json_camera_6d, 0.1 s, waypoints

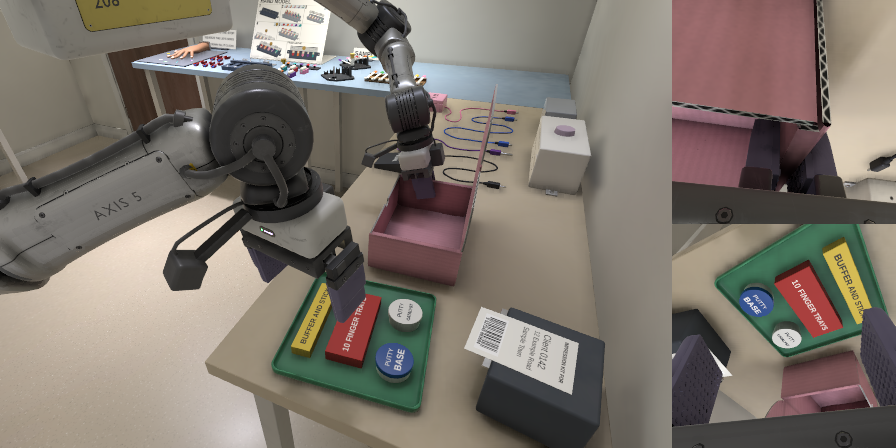R -28 59 399, 17 78 60, -77 -28 57, 94. L 188 -70 805, 31 83 46, 35 -55 76, 9. Base. Camera 464, -2 -81 -58
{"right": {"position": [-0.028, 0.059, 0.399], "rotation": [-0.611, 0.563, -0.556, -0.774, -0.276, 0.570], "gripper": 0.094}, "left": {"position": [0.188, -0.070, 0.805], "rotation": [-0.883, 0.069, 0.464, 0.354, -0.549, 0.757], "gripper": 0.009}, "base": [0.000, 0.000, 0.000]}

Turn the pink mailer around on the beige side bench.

{"right": {"position": [-0.028, 0.058, 0.398], "rotation": [-0.611, 0.563, -0.556, -0.774, -0.276, 0.570], "gripper": 0.094}, "left": {"position": [0.188, -0.069, 0.805], "rotation": [-0.880, 0.063, 0.471, 0.364, -0.547, 0.753], "gripper": 0.030}, "base": [0.000, 0.000, 0.000]}
